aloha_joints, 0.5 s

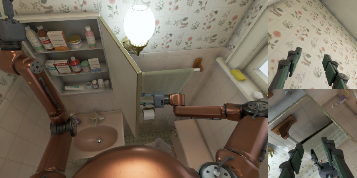R joints 58 71 -93 114 34 27 -39, 533 -79 884, 24 95 -17, -40 -7 -92, 46. L joints 54 16 19 113 33 -21 5, 620 347 1495, 51 -12 85, -45 -88 15, 54. Torso joints 693. Camera 56 -10 1595, 62 -8 -78, -12 -99 0
[0.940, 0.274, 0.333, 1.971, 0.578, -0.360, 0.088, 0.39, 1.020, 1.247, -1.614, 1.982, 0.599, 0.467, -0.679, 0.33, 0.693]

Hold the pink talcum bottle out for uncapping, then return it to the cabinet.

[0.812, 0.421, 0.248, 2.156, 0.588, -0.790, 0.221, 0.39, 0.581, 1.094, -1.189, 2.038, 0.825, -0.062, -0.801, 0.33, 0.694]
